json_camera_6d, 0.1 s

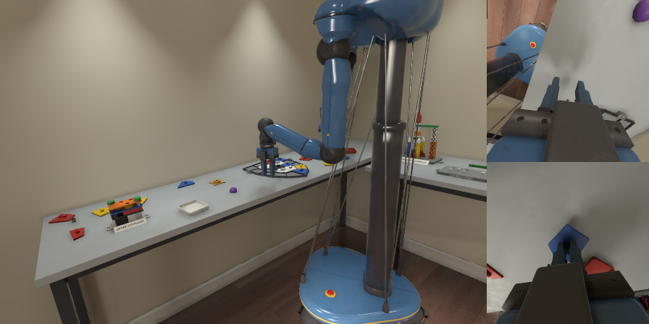R 583 -147 1813, 8 96 27, 85 -20 48, 12. L 120 50 1219, 8 96 27, -79 -10 61, 34. Base. Camera 445, -8 -96 -26
{"right": {"position": [0.583, -0.147, 1.813], "rotation": [-0.514, -0.189, 0.837, 0.854, -0.204, 0.479], "gripper": 0.012}, "left": {"position": [0.120, 0.050, 1.219], "rotation": [-0.609, 0.262, -0.749, -0.789, -0.103, 0.606], "gripper": 0.034}, "base": [0.000, 0.000, 0.000]}

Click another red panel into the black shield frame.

{"right": {"position": [0.526, -0.133, 1.785], "rotation": [-0.775, -0.110, 0.622, 0.628, -0.247, 0.738], "gripper": 0.000}, "left": {"position": [0.089, 0.066, 1.163], "rotation": [-0.421, 0.270, -0.866, -0.904, -0.052, 0.424], "gripper": 0.034}, "base": [0.000, 0.000, 0.000]}
